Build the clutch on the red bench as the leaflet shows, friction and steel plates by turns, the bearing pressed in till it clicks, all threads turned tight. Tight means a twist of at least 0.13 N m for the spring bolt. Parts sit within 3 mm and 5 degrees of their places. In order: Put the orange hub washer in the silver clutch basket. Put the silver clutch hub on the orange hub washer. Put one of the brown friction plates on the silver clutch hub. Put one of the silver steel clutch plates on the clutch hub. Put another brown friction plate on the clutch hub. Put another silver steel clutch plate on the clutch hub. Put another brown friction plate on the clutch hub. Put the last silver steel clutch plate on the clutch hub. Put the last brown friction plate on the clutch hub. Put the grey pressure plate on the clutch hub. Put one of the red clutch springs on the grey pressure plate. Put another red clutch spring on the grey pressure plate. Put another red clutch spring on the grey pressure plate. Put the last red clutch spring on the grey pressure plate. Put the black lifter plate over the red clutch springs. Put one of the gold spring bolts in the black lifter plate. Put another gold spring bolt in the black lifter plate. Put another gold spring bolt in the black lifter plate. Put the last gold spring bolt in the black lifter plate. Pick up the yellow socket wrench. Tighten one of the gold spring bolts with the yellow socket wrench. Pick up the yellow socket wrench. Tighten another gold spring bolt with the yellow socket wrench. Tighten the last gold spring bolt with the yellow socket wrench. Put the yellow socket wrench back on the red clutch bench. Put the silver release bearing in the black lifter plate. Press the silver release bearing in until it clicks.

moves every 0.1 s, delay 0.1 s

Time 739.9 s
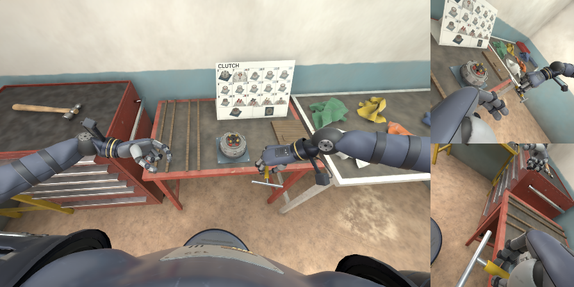C555 R547632312500600500401500517010t515534624i523559625m507559625r490543556l478542551e631552272 L458607308576519437441478422040t515481625i524426625m507425626r491460566l479461559e366575256

B551500500
B541500500
B528500500
B514500500
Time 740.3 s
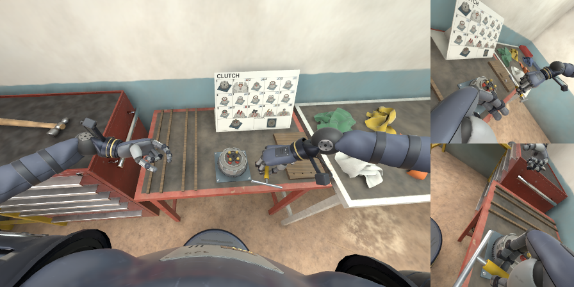C555 R547632312500600500401500517010t516534624i523559625m507559625r490543556l478542551e631552269 L458608307576518437441478422040t515481625i524426625m507425626r491460566l479461559e366575253

hold
hold
Rt501519493
hold
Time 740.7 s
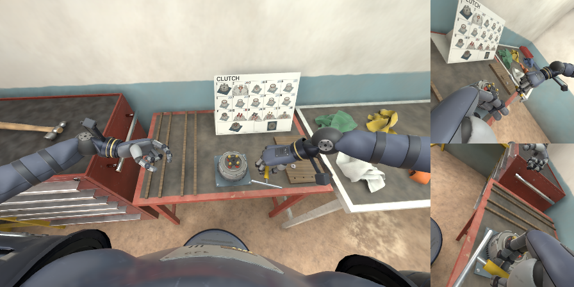C555 R547631312500600501401500517010t516534624i523559625m507559625r490543556l478542551e631552270 L458607308576519437441478422040t515481625i524426625m507425626r491460566l479461559e366575254

hold
hold
hold
R502500503500496500500
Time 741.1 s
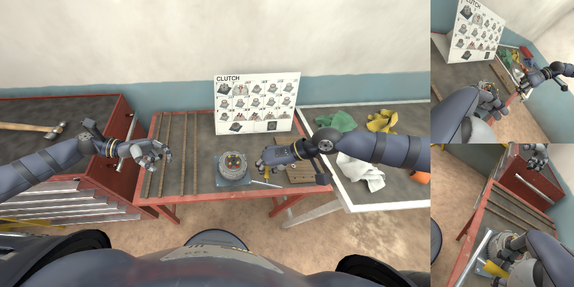C555 R547632312500600500401500517010t516534624i523559625m507559625r490543556l478542551e631552269 L458607308576519437441478422040t515481625i524426625m507425626r491460566l479461559e366575253

R505502510500491500500
R507504516500486500500
R509505519500483500500
R509505520500482500500
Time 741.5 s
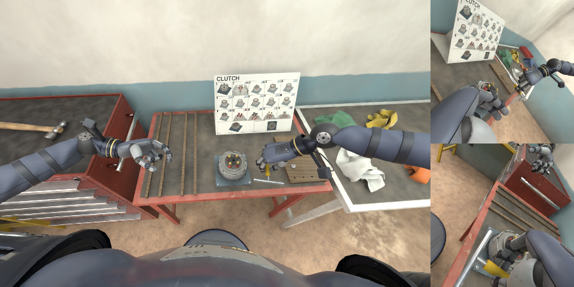C555 R550633318500600500400500498010t516534624i523559625m507559625r490543556l478542551e628554273 L458607308576519437441478422040t515481625i524426625m507425626r491460566l479461559e366575253

R509504520500482500500
R509504520500482499500
R509505520500482499500e485505521
R509505520500482500500e484504521
